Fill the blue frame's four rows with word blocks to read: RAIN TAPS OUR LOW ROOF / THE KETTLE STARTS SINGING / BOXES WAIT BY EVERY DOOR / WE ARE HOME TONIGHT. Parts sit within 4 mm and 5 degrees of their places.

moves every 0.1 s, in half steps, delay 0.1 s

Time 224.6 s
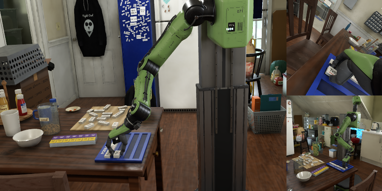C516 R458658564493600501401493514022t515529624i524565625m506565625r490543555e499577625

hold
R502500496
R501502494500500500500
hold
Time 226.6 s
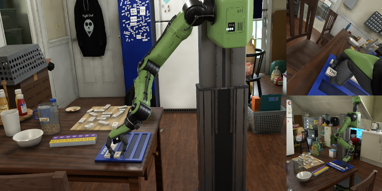C516 R458657563493600501401493514029t515525624i524569626m506568626r490543556e499577624

R502456499501500507500r500499506
R502448496499498508500r500499505
R503440485495490509500r500499505
R506438469489480509500r500499504
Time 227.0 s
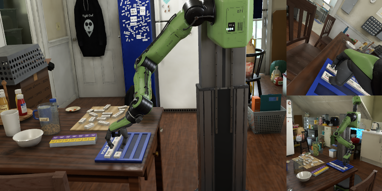C516 R458648562487599501402487513030t515525624i524569626m506569626r490541562e496574627

R513448459485472504500r500499503
R520464454483468498500
R527476456483466495500
R532480457482466494500
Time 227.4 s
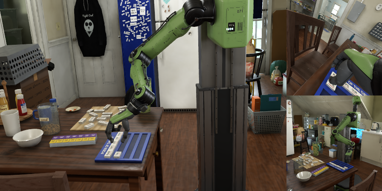C516 R462638552488598486401486492030t515525624i524569626m506569626r490540566e488564630

R537482460484468492500
R543484464485468491500
R547484466487468490500
R551484468486466488500
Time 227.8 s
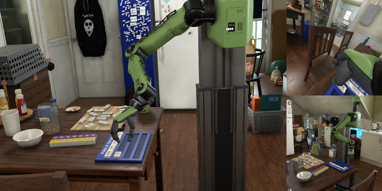C516 R469634545497597476404490473030t515525624i524569626m506569626r490540566e485560631

R555486472487466487500
R557486475487468487500
R560484479489468486500
R562482482488468484500
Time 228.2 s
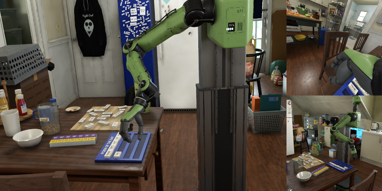C516 R481631539512594468412495452030t515525624i524569626m506569626r490540566e483555632

R566484486489468483500
R567484491489468483500
R568482495491468482500
R567480498492470483500
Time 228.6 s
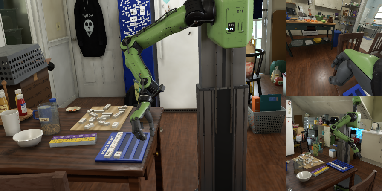C516 R495627536530589466425500434030t515525624i524569626m506569626r490540566e480550632

R558482500493474485500
R545488503494480489500
R524494501498488494500
hold
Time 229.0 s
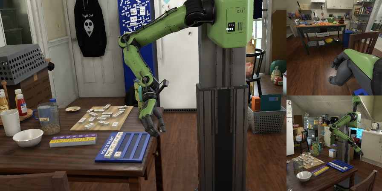C516 R507624537543584468437502422030t515525624i524569626m506569626r490540566e478547631

hold
R500500500
B500500499
B497500490
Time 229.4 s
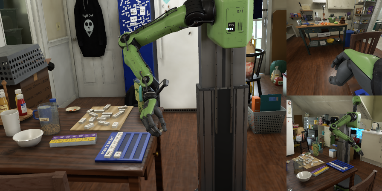C516 R507624537544584468438503421030t515525624i524569626m506569626r490540566e478546631

B492500473
B486501454
R499500506 B482501441
B481501436
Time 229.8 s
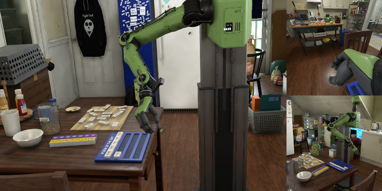C516 R497624552540584464430503429030t515525624i524569626m506569626r490540566e479546649

B482501439
R500500497 B485501449
B489500465
R501500496 B495500485
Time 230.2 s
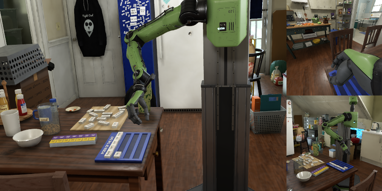C516 R488624573535584458421503439030t515525624i524569626m506569626r490540566e483546669

hold
hold
hold
R502500501500500500500
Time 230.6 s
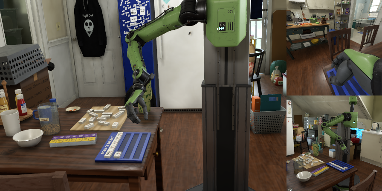C516 R487624575534584458420503440030t515525624i524569626m506569626r490540566e484546674

hold
hold
hold
hold
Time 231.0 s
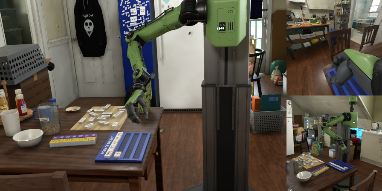C516 R487624575534584457420503440030t515525624i524569626m506569626r490540566e484546674

R500504500
R500518500e500518500
R500534500e498534499
R501548498e502550501
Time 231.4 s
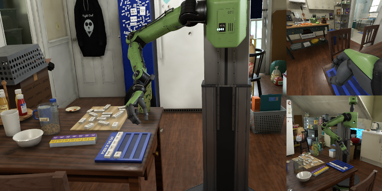C516 R487628575534584457420503441030t515525624i524569626m506569626r490540566e485550674

R500550497e505554504
R501546498e498546499
R501532498e495528496
hold
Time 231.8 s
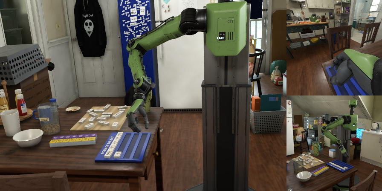C516 R487636575534584457420503441030t515525624i524569626m506569626r490540566e485558674

R500502500
hold
hold
hold
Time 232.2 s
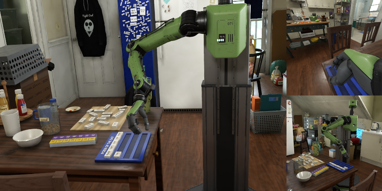C516 R487637575534584458420503440030t515525624i524569626m506569626r490540566e484559674

R480516510500496500500t500498500i500502499m500501499
R458532519500492503500
R435544534501490506500i500501500m500501500
R421548546501488508500
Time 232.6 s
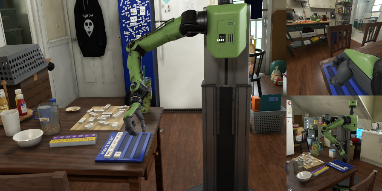C516 R482641578535584459422502438032t515523624i524571625m506570625r490540566e484559674

R411542556504488511500
R407530555506488515500
R401508543510490520500
R398494534514492525500
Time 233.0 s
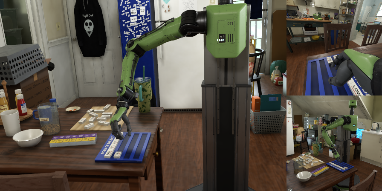C516 R463649589531588464428498431033t515523624i524570626m506571625r490540566e484558673

R399488539516492522500
R405492554515494516500
R412494569514494511500
R420494580512494507500
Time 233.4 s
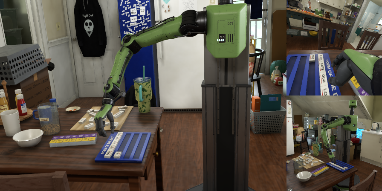C516 R443647598520595475432495427033t515523624i524570626m506571625r490540566e479551669

R428490586512494504500
R435486591512496501500
R440480595510496500500
R446474597510494500500
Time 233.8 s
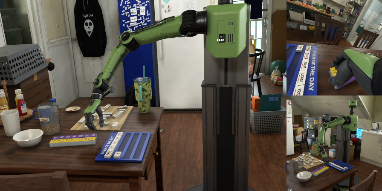C516 R428645617519597484435500424033t515523624i524570626m506571625r490540566e477547667

R452468599511494498500
R460460597510494497500
R466456599510494497500
R473454600510494497500
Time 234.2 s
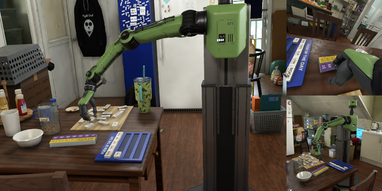C516 R417637640521597492439507421033t515523624i524570626m506571625r490540566e476545668

R481454603508494499500
R492462604507494500500
R512492601506494505500
R529526589504494508500
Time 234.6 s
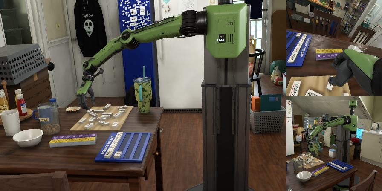C516 R415630659521598498442511419033t515523624i524570626m506571625r490540566e477545669

R543564562500496510500
R549584531499496512500
R545582503497498510500
R534562491498498509500
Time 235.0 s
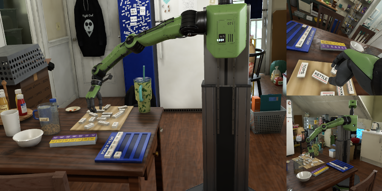C516 R423643670514599498444507417033t515523624i524570626m506571625r490540566e483552677

R519534492
hold
R501500498
hold
R501502498
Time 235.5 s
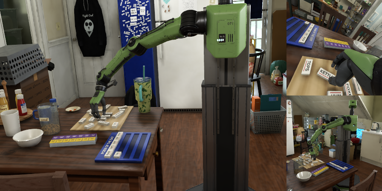C516 R426649668512599498444505417033t515523624i524570626m506571625r490540566e486556679

R509516494502500501500
R517532488502500504500
R516536489502500507500
R506532495503500510500
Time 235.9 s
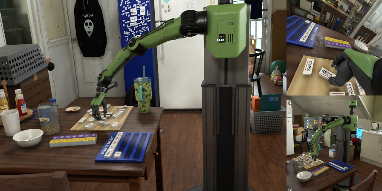C516 R428653667510599499444505417033t515523624i524570626m506571625r490540566e487556680

R503526500502500511500
R502520501501500508500
R502514501501500506500
R500508500499500504500
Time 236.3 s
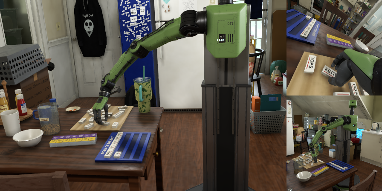C516 R429659667503600500444502417033t515523624i524570626m506571625r490540566e489560681

hold
hold
hold
Rt500504500i500495500m500496500
Ri500494500m500495500
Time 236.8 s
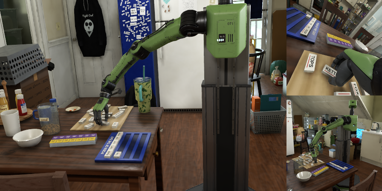C516 R428659667502600499444501417033t515523624i524570626m506571625r490540566e490561680

Rt500504501i500494500m500495500
R501500498t500503501i500494500m500495500
Rt500499500i500499500m500495500
Rt501504499i499498499m500499499
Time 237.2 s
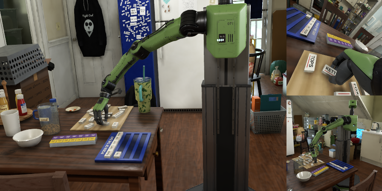C516 R428659667502600499444501417024t515526625i524564626m506564626r490540566e490561680

R502500501t501510497i499496498m500498498r500500498
Rt501515496i499494498m500496498r500500497
Rt501515496i499493498m500495498r500500497
R500494500501500498500t501513497m499494498r500500497
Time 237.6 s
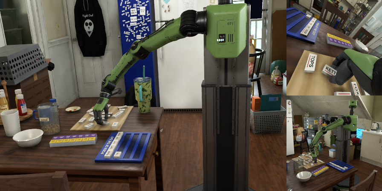C516 R429659667502600499444501417022t515527624i524564625m507564625r490540564e490561680

R500488500501500496500r500500497
R498478499499500492500r500500497
R498470499498500489500m500494498r500501497
R497458500498500483500
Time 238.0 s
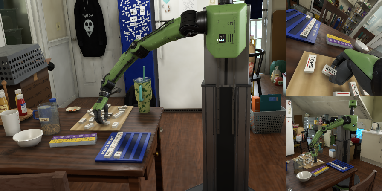C516 R429657667505600499444502417022t515528624i524564625m506564625r490540560e489559680

R494446501497500480500r500501497
R476428509498502483500
R457414511502504487500
R449408495502508487500r500501499
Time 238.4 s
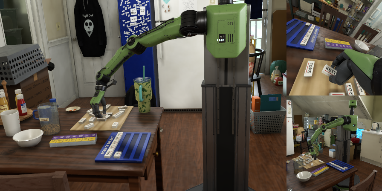C516 R425644668518598498444508418022t515528624i524564625m506564625r490542557e483551677

R451416469504512485500
R466452435501518486500
R485492409498520486500
R507526400497520488500
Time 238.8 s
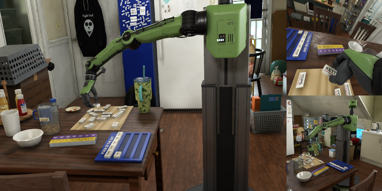C516 R417631659528596497438516423022t515528624i524564625m506564625r490543556e477544670

R522540404494518491500
R534548408495518494500
R541548411494518495500
R548544411494516495500
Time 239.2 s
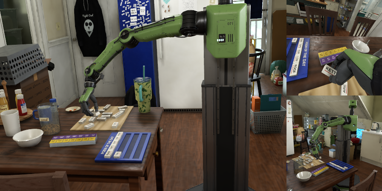C516 R423639639534594490429518432022t515528624i524564625m506564625r490543556e476543667

R553538412494514495500
R558532411492514497500
R563526415491514496500
R569518417491514496500
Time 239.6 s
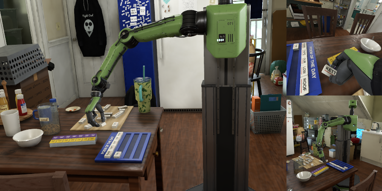C516 R432646623535592483424517438022t515528624i524564625m506564625r490543556e476543667

R571512418492512497500
R575506419492512497500
R577498420491510498500
R576492422489504502500
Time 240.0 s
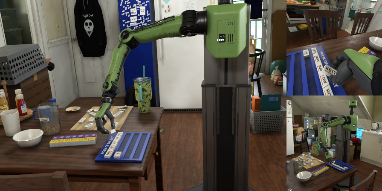C516 R447649606535590475419516444022t515528624i524564625m506564625r490543556e476544667

R577486423488500506500
R578480426487502508500
R579470427488506506500
R580462432489510504500
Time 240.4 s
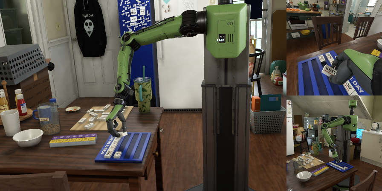C516 R462646590532589467417509445022t515528624i524564625m506564625r490543556e478549669

R579454437490512503500
R577446443490514500500
R573440452491514498500
R561444465493512500500
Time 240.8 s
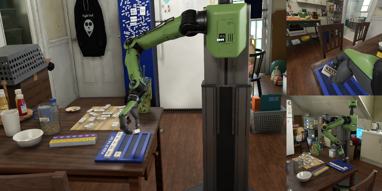C516 R479637577527587458412503452022t515528624i524564625m506564625r490543556e482556672

R548456476493508500500
R527476487496504499500
hold
hold
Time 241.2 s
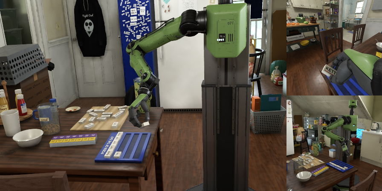C516 R489628571524585452410502457022t515528624i524564625m506564625r490543556e484561672

hold
R500500500
B500500502
B496500511
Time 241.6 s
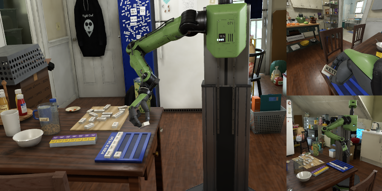C516 R489628571524584452410502457022t515528624i524564625m506564625r490543556e484561672

B491500529
B485499547
B483499555
R503498500 B483499550
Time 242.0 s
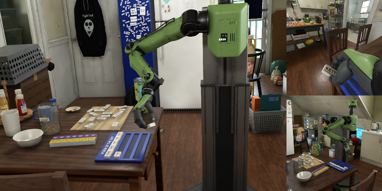C516 R496628565529584455414502449022t515528624i524564625m506564625r490543556e483560667

B488500534
B495500516
R497502500
R499502499
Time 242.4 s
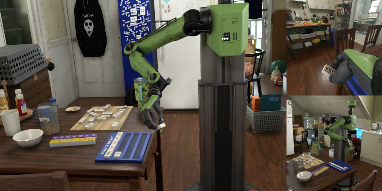C516 R504628561532584457419502442022t515528624i524564625m506564625r490543556e482561660

hold
R501498501
hold
hold
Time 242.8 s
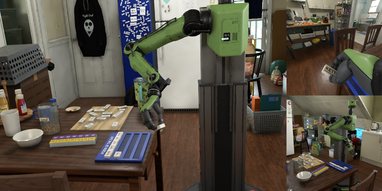C516 R504628561532584457418502442022t515528624i524564625m506564625r490543556e482560659

hold
R482502498503506506500
R459504497504514510500
R439508497507522516500
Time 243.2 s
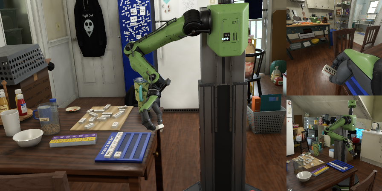C516 R501628560529586457417501444022t515528624i524564625m506564625r490543556e482561659

R426510498508528520500
R422512502511530520500
R426510506512530519500
R429510509512530516500
